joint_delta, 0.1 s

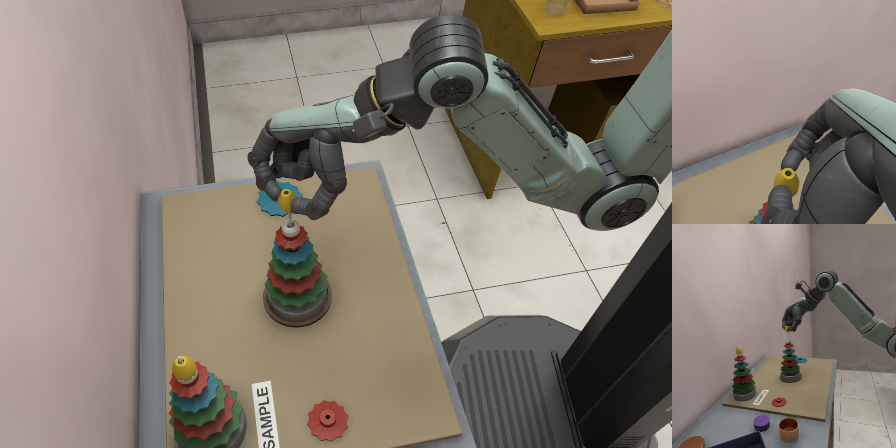R joints -9 4 134 -12 -95 52, 571 66 231, 28 35 -89, 77 -64 0, 8, tips 23 36 129, 24 72 131, 8 54 75, -13 52 67. Torso joints 757. Camera 518 529 782, -1 -62 -79, -100 2 0

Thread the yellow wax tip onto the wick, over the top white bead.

R500492492500516504492t500506497i501493496m500500500r500500500
